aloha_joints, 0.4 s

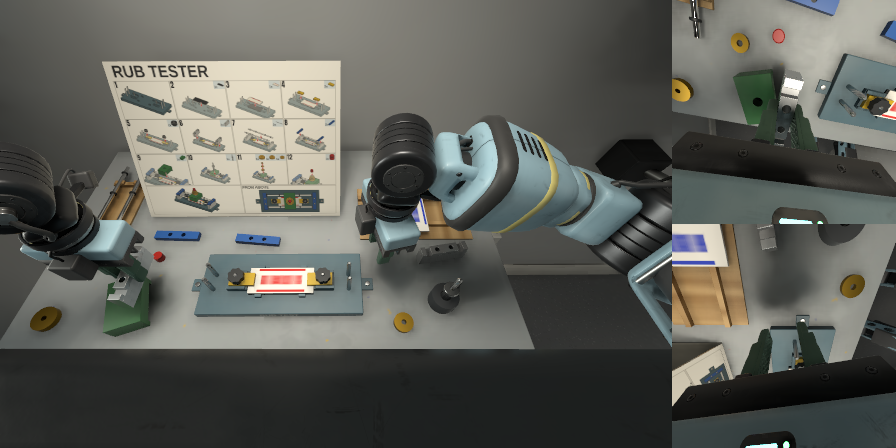R joints 91 26 -75 114 73 -103 160, 410 -75 87, 0 0 -100, -97 -23 0, 33. L joints 127 75 -115 132 -96 79 -123, 357 332 94, 0 0 -100, 0 -100 0, 18. Torso joints 436. Base. Head 0 56. Camera 169 0 514, 56 0 -83, 0 -100 0
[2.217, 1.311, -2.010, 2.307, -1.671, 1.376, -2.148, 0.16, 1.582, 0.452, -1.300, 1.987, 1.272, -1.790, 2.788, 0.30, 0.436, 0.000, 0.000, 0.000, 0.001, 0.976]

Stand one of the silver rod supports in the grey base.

[2.177, 1.006, -1.927, 2.290, -1.614, 1.361, -1.864, 0.08, 1.533, 0.701, -1.249, 2.043, 1.277, -1.748, 2.652, 0.30, 0.436, 0.000, 0.000, 0.000, 0.000, 0.975]
